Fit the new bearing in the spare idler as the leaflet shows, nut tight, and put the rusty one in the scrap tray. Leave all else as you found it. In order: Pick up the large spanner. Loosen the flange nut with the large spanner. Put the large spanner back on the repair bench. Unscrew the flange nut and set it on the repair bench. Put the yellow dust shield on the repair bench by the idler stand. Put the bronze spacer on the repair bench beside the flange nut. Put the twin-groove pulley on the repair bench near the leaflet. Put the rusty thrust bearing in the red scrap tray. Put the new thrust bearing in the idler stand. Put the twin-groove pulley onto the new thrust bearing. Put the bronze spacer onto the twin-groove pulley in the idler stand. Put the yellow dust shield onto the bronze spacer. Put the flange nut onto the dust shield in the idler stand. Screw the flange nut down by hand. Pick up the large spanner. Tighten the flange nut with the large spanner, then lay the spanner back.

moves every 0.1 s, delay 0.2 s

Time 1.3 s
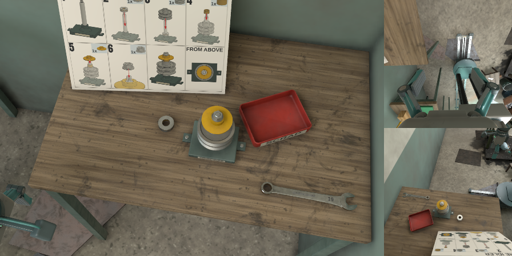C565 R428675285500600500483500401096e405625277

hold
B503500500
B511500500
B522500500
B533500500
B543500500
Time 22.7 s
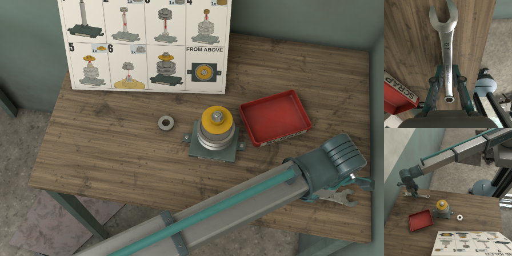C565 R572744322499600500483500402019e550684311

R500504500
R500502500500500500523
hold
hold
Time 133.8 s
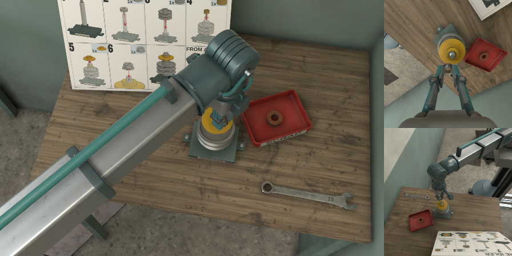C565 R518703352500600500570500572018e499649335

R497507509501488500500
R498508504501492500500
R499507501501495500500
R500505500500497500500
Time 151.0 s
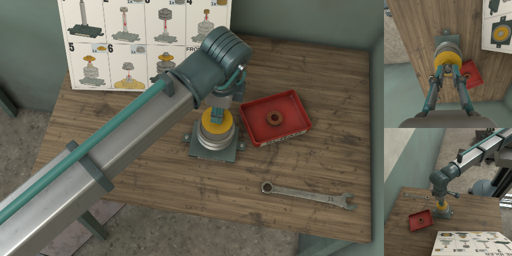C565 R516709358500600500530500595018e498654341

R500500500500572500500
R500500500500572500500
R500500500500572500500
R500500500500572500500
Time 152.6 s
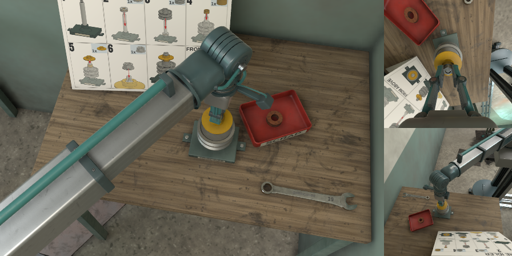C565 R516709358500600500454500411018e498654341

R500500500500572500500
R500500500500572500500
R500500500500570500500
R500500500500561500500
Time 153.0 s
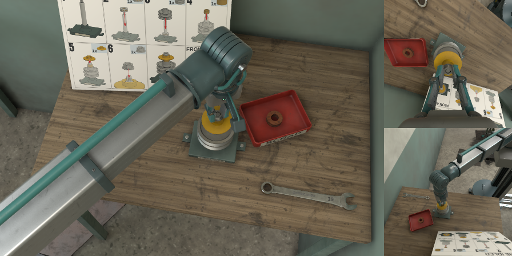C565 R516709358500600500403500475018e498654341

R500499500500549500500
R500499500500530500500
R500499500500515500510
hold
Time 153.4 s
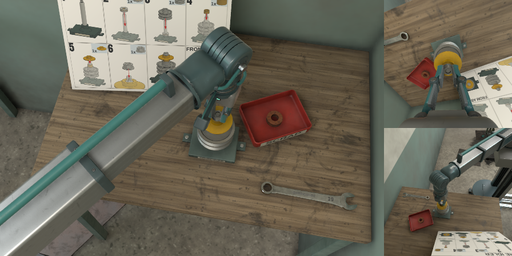C565 R516709358500600500411500546018e498654341

hold
R500500500
hold
hold
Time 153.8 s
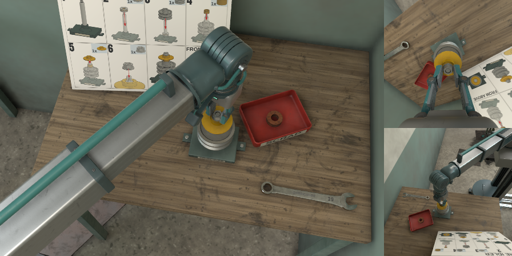C565 R516709358500600500418500557029e498654341

R500500500500477500500
R500500500500454500500
R500500500500436500500
R500500500500430500500
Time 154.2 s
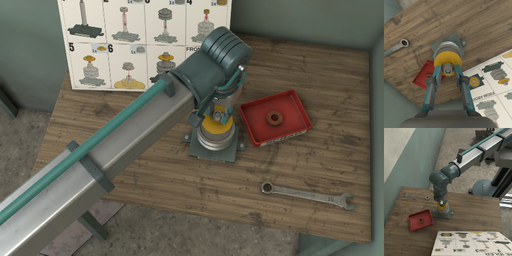C565 R516709358500600500412500547028e498654341

R500500500500429500500
R500500500500428500500
R500500500500428500500
R500500500500428500500
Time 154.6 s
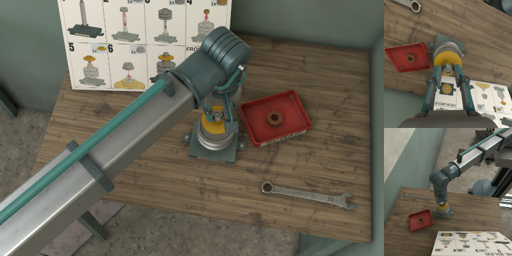C565 R516709358500600500405500469028e498654341

R500500500500428500500
R500500500500429500500
R500500500500429500500
R500500500500428500500
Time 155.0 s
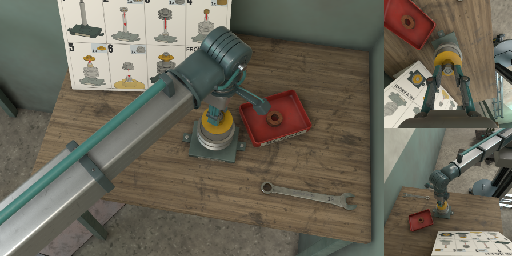C565 R516709358500600500459500409028e498654341

R500500500500428500500
R500500500500428500500
R500500500500428500500
R500500500500428500500
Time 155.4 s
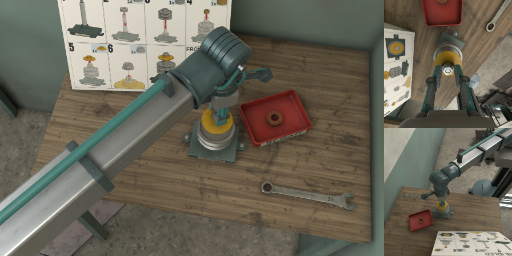C565 R516709358500600500540500408028e498654341

R500500500500428500500
R500500500500429500500
R500500500500429500500
R500500500500429500500
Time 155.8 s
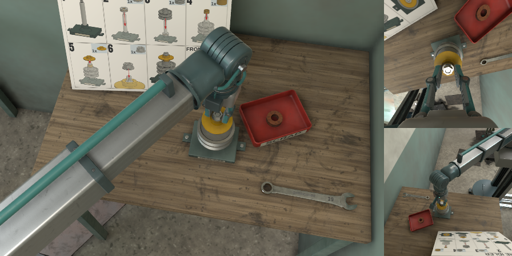C565 R516709358500600500595500469028e498654341

R500500500500428500500
R500500500500428500500
R500500500500428500500
R500500500500430500500
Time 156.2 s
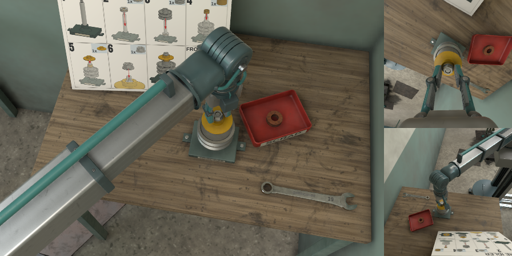C565 R516709358500600500587500549028e498654341

R500500500500439499500
R500500500500451499500
R500500500500469500500
hold
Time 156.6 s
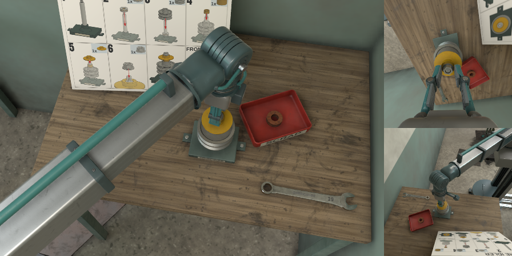C565 R516709358500600500528500596028e498654341

hold
R500500500500499500485
hold
hold
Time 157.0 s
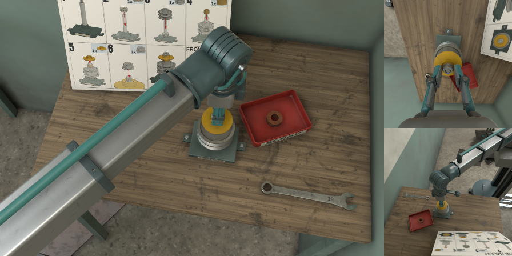C565 R516709358500600500509500600029e498654341

hold
hold
hold
hold
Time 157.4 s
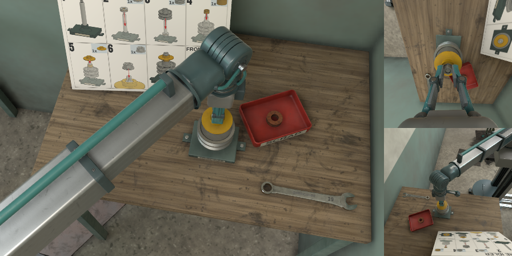C565 R516709358500600500509500600018e498654341

hold
R500500500500523500500
R500500500500547500500
R500500500500564500500
R500500500500570500500
R500500500500571500500
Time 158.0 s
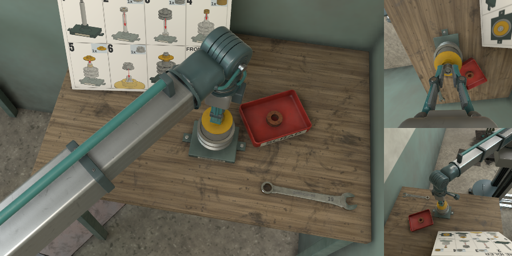C565 R516709358500600500539500592018e498654341

R500500500500572500500
R500500500500572500500
R500500500500572500500
R500500500500572500500
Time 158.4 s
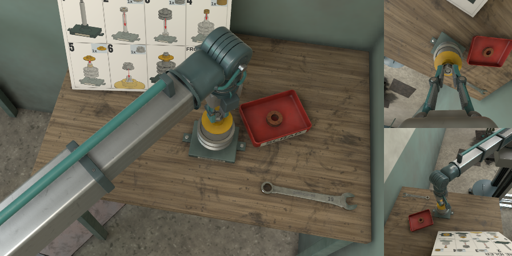C565 R516709358500600500594500534018e498654341

R500500500500572500500
R500500500500572500500
R500500500500571500500
R500500500500571500500
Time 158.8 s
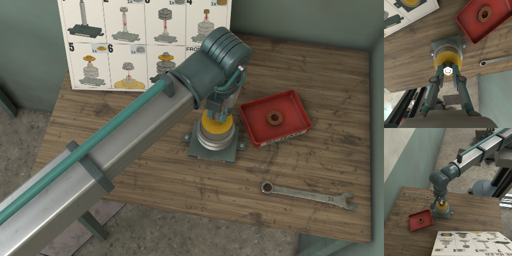C565 R516709358500600500588500453018e498654341

R500500500500572500500
R500500500500572500500
R500500500500572500500
R500500500500572500500
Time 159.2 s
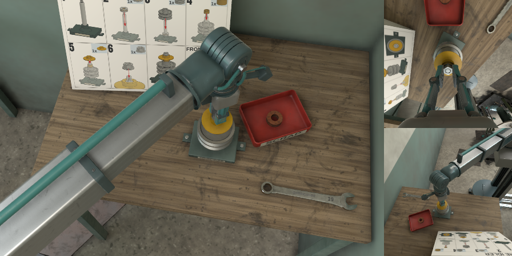C565 R516709358500600500525500403018e498654341

R500500500500572500500
R500500500500572500500
R500500500500572500500
R500500500500572500500
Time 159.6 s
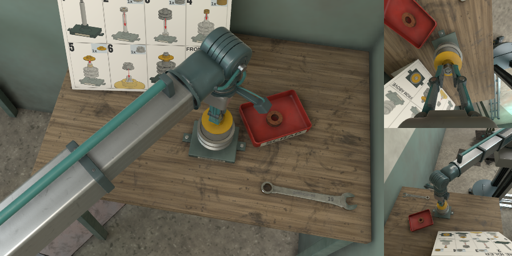C565 R516709358500600500445500417018e498654341

R500500500500572500500
R500500500500571500500
R500500500500570500500
R500500500500561500500
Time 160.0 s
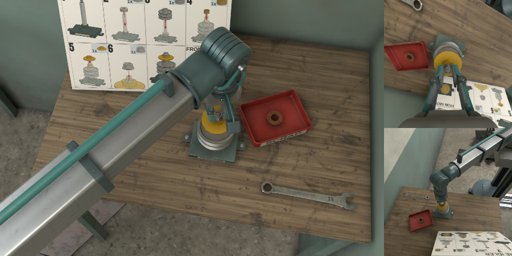C565 R516709358500600500401500485018e498654341

R500500500500549500500
R500500500500531500500
R500500500500515500510
hold
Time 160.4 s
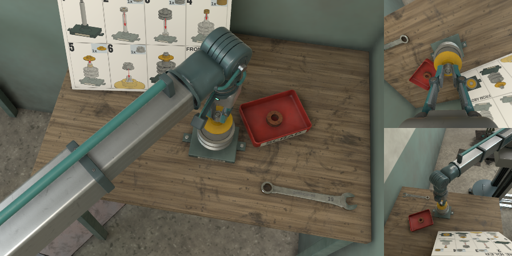C565 R516710358500600500414500551018e498654341

hold
hold
hold
hold
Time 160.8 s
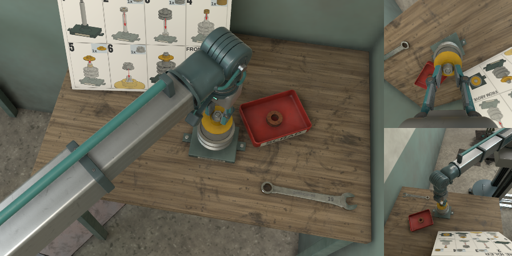C565 R516710358500600500418500557028e498654341

R500500500500477500500
R500500500500454500500
R500500500500436500500
R500500500500430500500
R500500500500429500500
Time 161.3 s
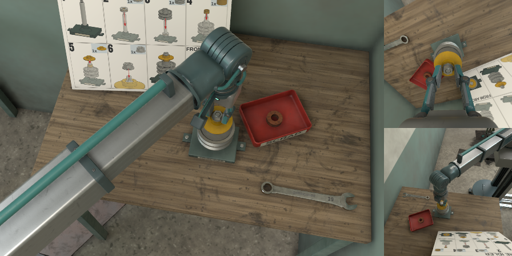C565 R516710358500600500408500539028e498654341

R500500500500429500500
R500500500500429500500
R500500500500428500500
R500500500500428500500
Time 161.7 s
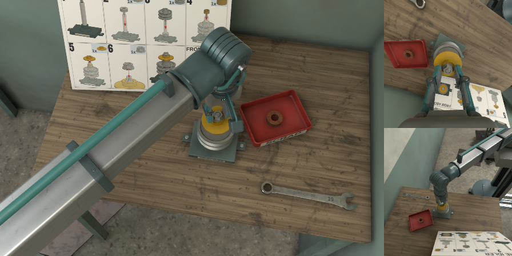C565 R516710358500600500409500460028e498654341

R500500500500428500500
R500500500500428500500
R500500500500428500500
R500500500500428500500
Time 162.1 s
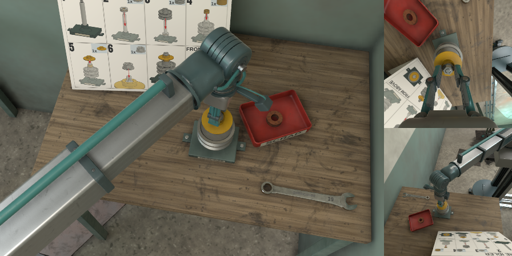C565 R516710358500600500469500405028e497654341

R500500500500428500500
R500500500500429500500
R500500500499429500500
R500500500499428500500
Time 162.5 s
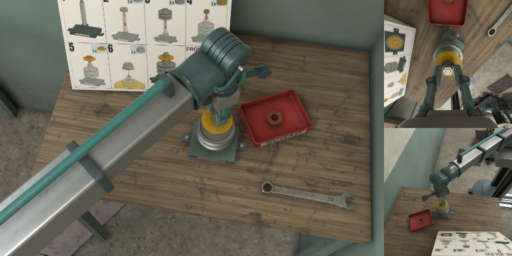C565 R516710358500600500550500413028e498654341

R500500500500428500500
R500500500500428500500
R500500500500428500500
R500500500500428500500
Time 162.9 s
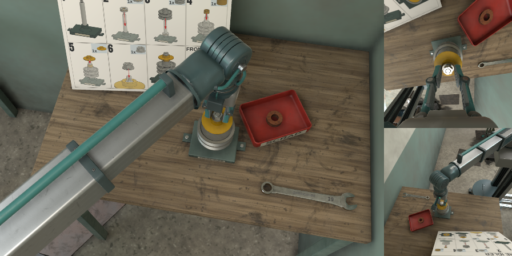C565 R516710358500600500598500478028e498654341

R500500500500428500500
R500500500500429500500
R500500500500430500500
R500500500500439500500
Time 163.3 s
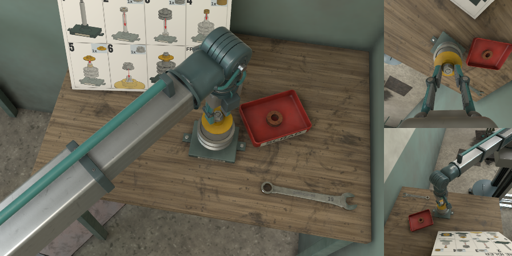C565 R516710358500600500581500558028e498654341

R500500500500451500500
R500500500500470500500
R500500500500485500500
hold
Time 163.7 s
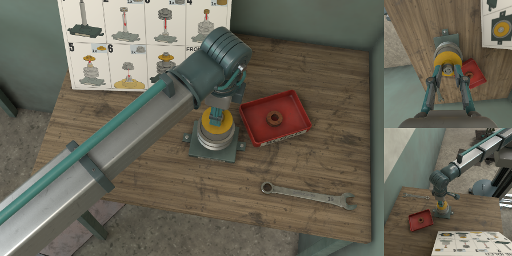C565 R516710358500600500522500598028e498654341

R500500500500499500485
hold
hold
hold
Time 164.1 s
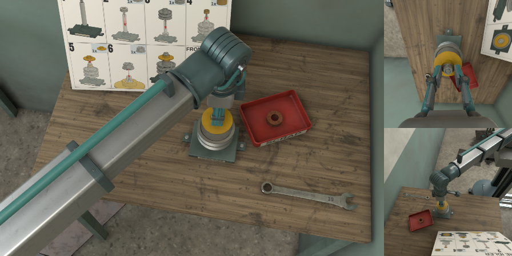C565 R516710358500600500509500600028e498654341

hold
hold
hold
hold
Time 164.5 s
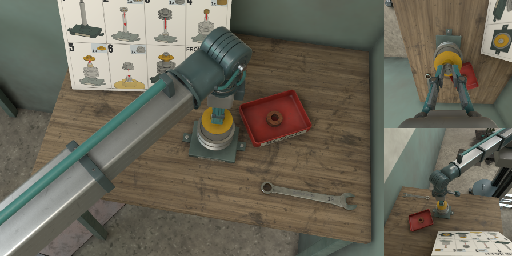C565 R516710358500600500509500600019e498654341

R500500500500523500500
R500500500500546500500
R500500500500564500500
R500500500500570500500
R500500500500571500500
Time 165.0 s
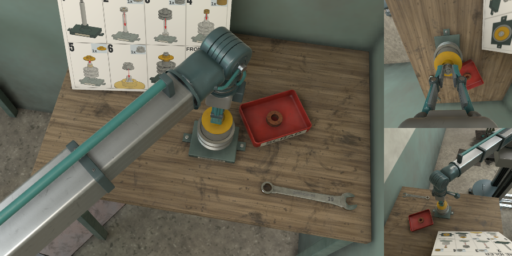C565 R516710358500600500530500595018e498654341

R500500500500572500500
R500500500500572500500
R500500500500572500500
R500500500500571500500
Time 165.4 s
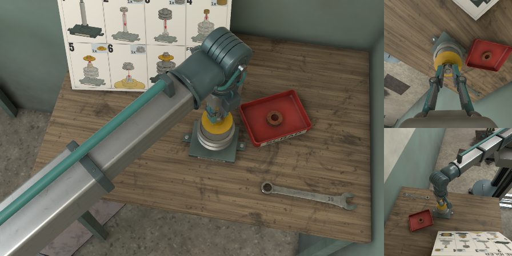C565 R516710358500600500590500544018e498654341

R500500500500571500500
R500500500500572500500
R500500500500572500500
R500500500500572500500
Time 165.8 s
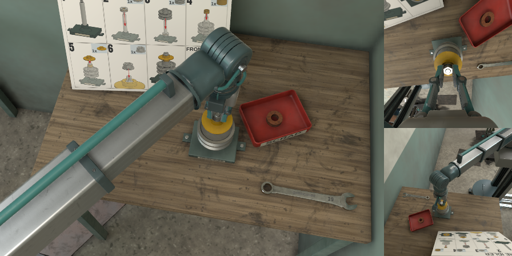C565 R516710358500600500593500463018e498654341

R500500500500572500500
R500500500500572500500
R500500500500572500500
R500500500500572500500
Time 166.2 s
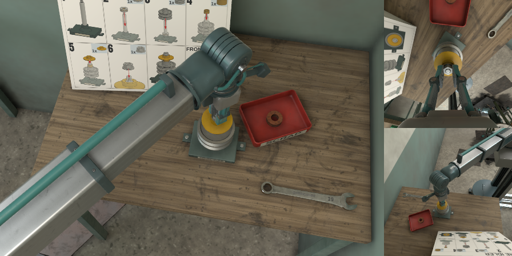C565 R516710358500600500535500406018e498654341

R500500500500572500500
R500500500500572500500
R500500500500571500500
R500500500500571500500
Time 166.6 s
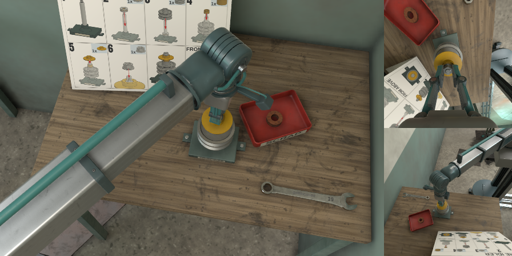C565 R516710358500600500453500412018e498654341

R500500500500572500500
R500500500500572500500
R500500500500569500500
R500500500500481500500
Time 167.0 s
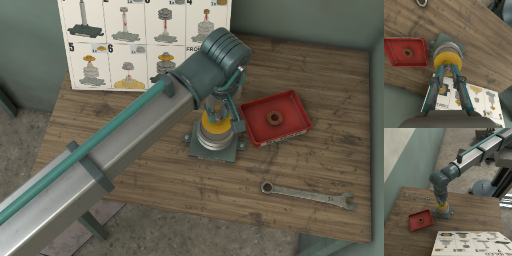C565 R516710358500600500403500474019e498654341

hold
R500500500500450500492
hold
hold
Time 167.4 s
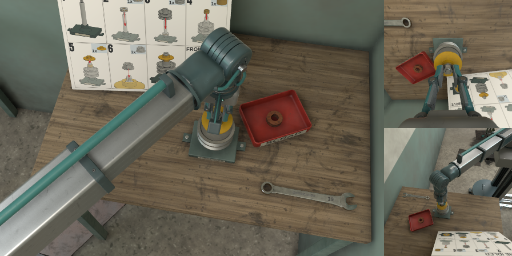C565 R516710358500600500400500503021e498654341

R500500500500499500522
hold
hold
hold
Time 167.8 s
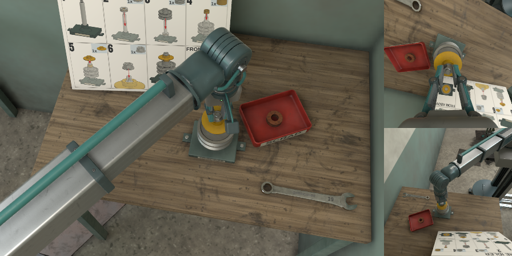C565 R516710358500600500403500478019e498654341

hold
hold
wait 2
R500491500
R501481499500499500500
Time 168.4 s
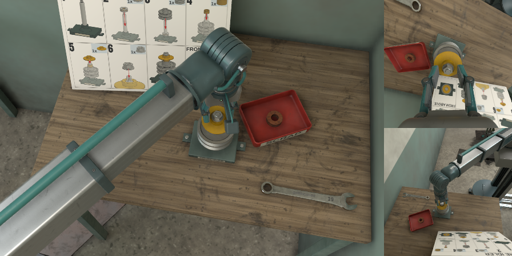C565 R516710358500600500402500478042e498654341

R506467496500492500500
R514459490500485500500
R527466481500479500500
R539480474500476500500
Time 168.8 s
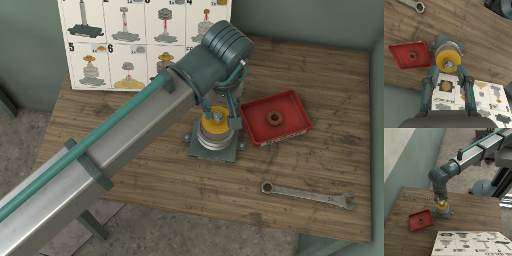C565 R517703357500600500404500474042e498650341

R547499468500475500500
R550512467500474500500
R549522467500475500500
R547528468500475500500
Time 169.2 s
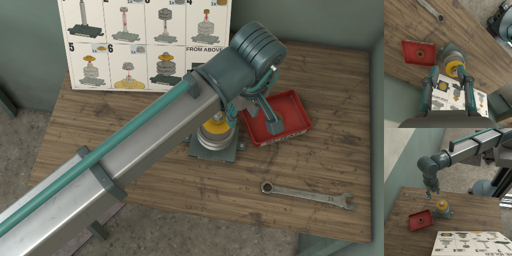C565 R530697348500600500414500448042e508642334

R546533470500475500500
R544535471500475500500
R543538471499475499500
R541540473500475499500
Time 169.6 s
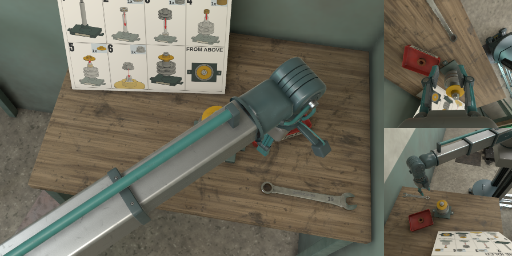C565 R546706337500600501433500426042e523650325

R538543474500475499500
R535545476500475500500
R529543480500477500500
R522538485500481500500
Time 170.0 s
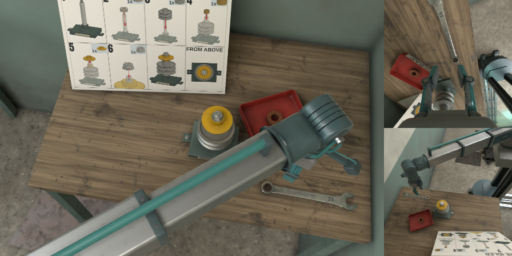C565 R559720328500600500458500409042e536662317

R514530490500486500500
R508523495500490499500
R504516497500494499500
R502509499500496499500
